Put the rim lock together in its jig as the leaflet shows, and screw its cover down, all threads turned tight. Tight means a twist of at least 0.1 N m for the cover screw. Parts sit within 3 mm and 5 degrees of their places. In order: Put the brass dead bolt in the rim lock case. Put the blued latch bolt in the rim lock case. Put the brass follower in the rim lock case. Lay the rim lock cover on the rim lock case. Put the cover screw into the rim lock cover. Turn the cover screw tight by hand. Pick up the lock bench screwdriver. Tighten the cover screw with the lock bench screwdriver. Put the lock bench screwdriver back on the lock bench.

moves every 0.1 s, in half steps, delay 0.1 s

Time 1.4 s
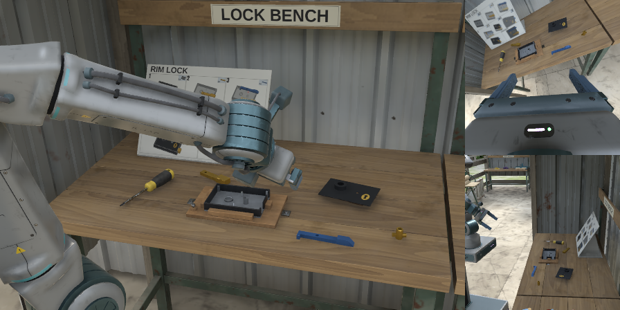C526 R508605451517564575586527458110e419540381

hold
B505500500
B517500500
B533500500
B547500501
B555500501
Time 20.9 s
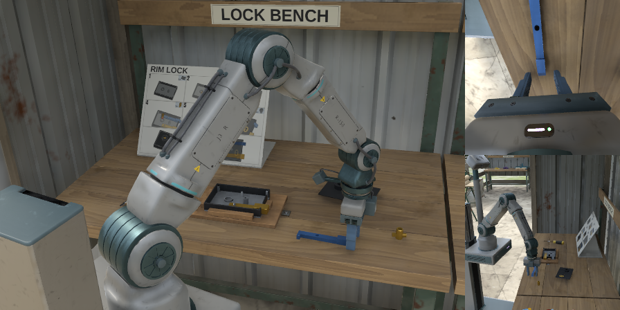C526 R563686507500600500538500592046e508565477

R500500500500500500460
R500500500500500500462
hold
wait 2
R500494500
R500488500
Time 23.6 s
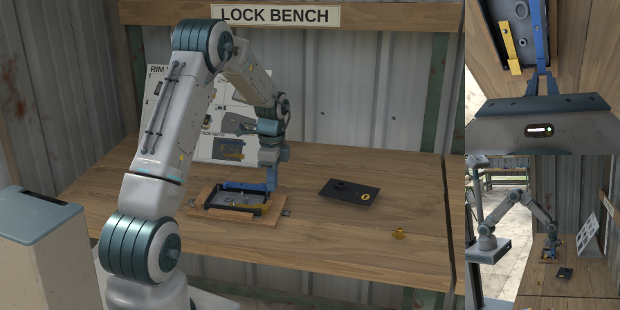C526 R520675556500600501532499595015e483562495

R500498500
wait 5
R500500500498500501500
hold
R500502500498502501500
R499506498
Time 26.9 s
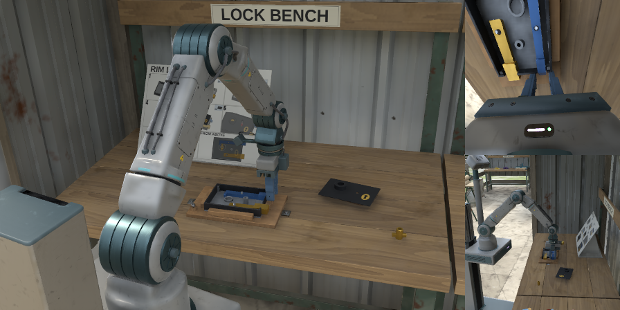C526 R520680556502600498534501594025e483565499

R504456495501496502500
R510448492503488505523
R525452487503472510500
R538464477502456517500
R552480469501442522500
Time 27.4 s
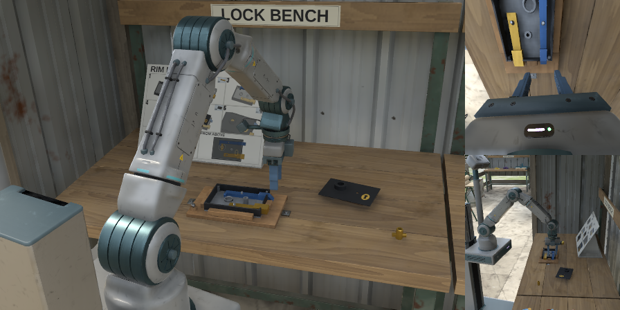C526 R523670554498600500520501598048e484561493

R559492465500432525500
R562498464498428526500
R562500464496426525500
R563500461491426525500
R561500462487426523500
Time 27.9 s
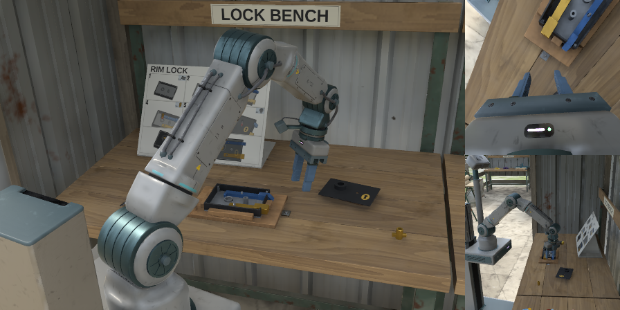C526 R540668543477597487454501589048e506571489

R562500464484428520500
R562500464483428519500
R564500463479428516500
R563500461478426514500
R561500462476426511500
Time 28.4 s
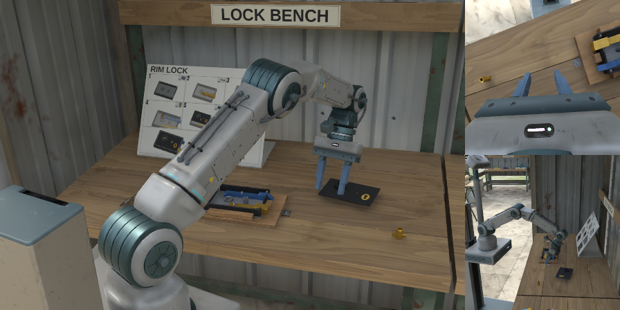C526 R557668533480588457409500542048e515587494

R563500461474426507500
R563500461474426503500
R562500464474426498500e492496507
R561498462475426496500
R563500461476426493500
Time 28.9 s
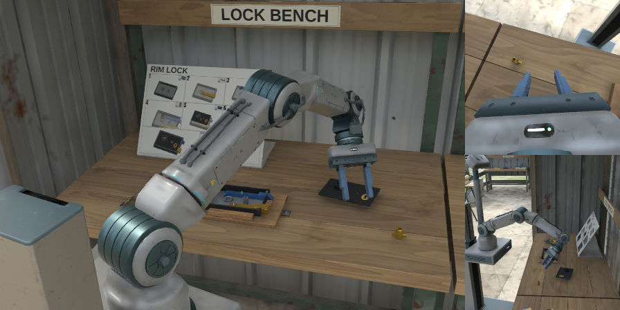C526 R573668523515575435402500478048e514589497

R563502461476426490500
R560504465477428487500
R553508468482438487500
R542512472487450489500
R526512481493466492500
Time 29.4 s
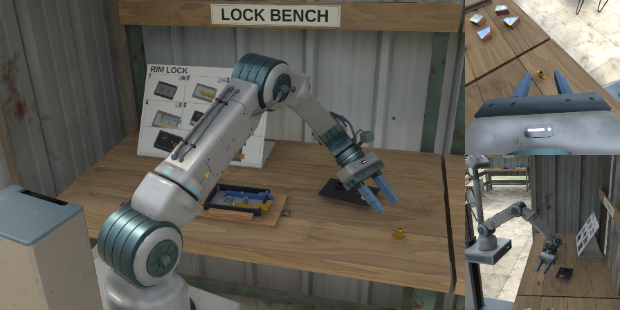C526 R586669515555560442427500431048e510581495

R511510492497482495500
R504506498
hold
R500502500
hold
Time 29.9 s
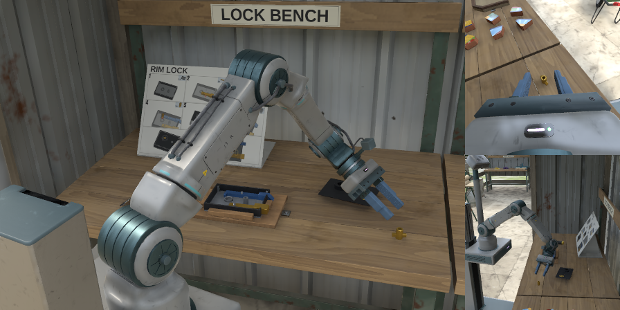C526 R589671514563557447436500423048e509579495

hold
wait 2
R502502499
R503504496
R506512494500498500500
R507522492
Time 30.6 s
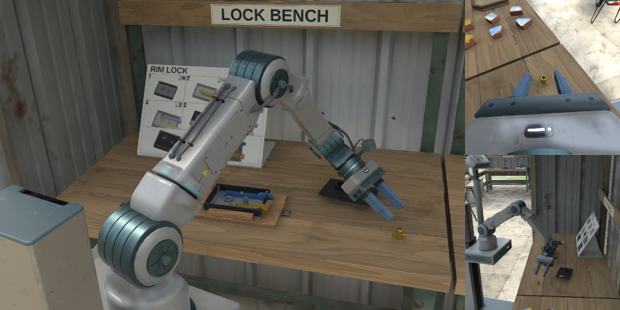C526 R589672513563557447436500423048e509579495

R510532490
R514536488502500499500
R514532488
R510528490
R507518496
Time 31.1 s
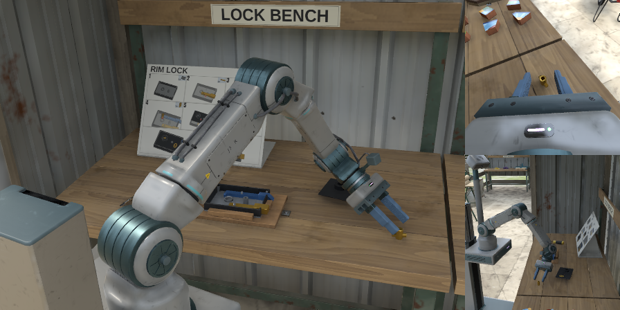C526 R593680510564557448436501423048e512584496

R504510498
hold
hold
R500500500500500500460
R500500500500500500460
R500500500500500500460
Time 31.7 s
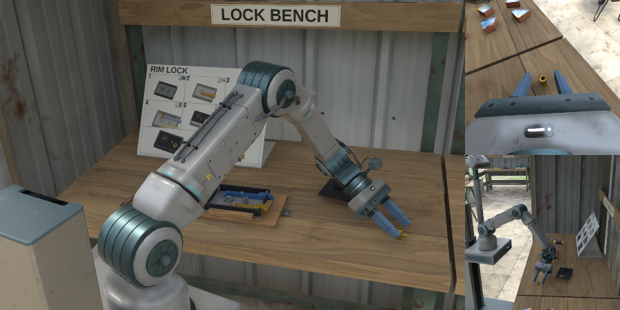C526 R593682510564557448436501423040e512585496

hold
hold
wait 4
R500494500
R498488501
R495472503500498500500
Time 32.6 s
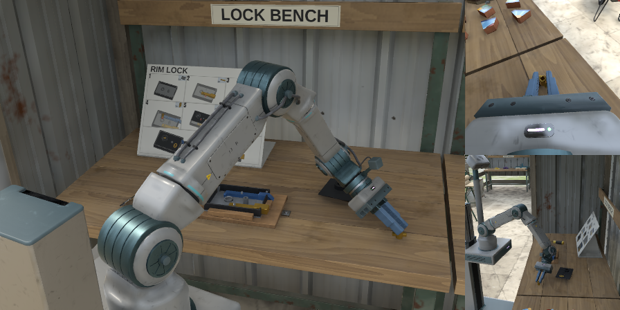C526 R593681510564557448436501423015e512585496

R487458505500494500500
R467446516500488500500
R447444524500480500500e459438479
R428456535500472500500
R415472540500466500500
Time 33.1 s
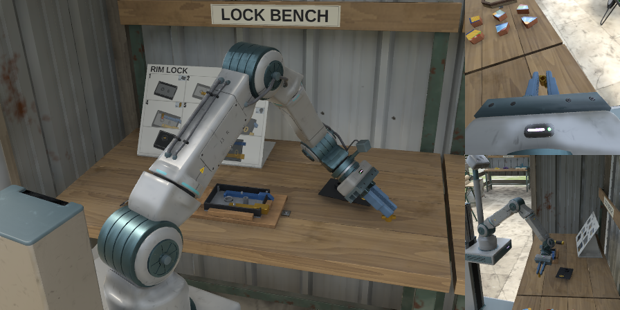C526 R583669515570557458448501415015e503571492

R409486546498462501500
R407494547498462501500
R408500544501464502500
R406500545501464502500
R407500547500462500500
